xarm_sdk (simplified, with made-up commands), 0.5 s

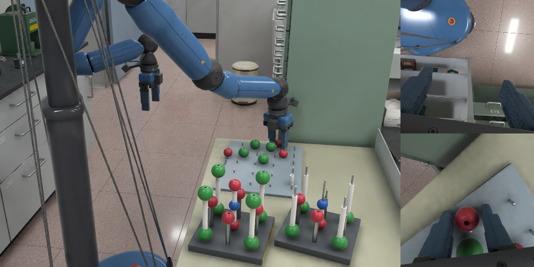R 618 -19 27, 13 9 -99, 55 -83 0, 41. L 196 216 148, 0 0 -100, 54 84 0, 94. Base. Camera -114 -1432 761, 27 87 -41, 96 -29 0
right.set_servo_cartesian([618.0, -18.7, 27.3, 179.8, -9.1, 33.6])
right.set_gripper_position(369)
left.set_servo_cartesian([195.7, 215.7, 147.6, -179.9, 0.1, 147.6])
left.set_gripper_position(850)
base.move(0.0, 0.0, 0.0)

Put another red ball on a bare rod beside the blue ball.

right.set_servo_cartesian([618.5, -18.6, 26.8, 179.8, -9.1, 33.6])
right.set_gripper_position(219)
left.set_servo_cartesian([195.8, 215.7, 147.6, -179.9, 0.1, 147.6])
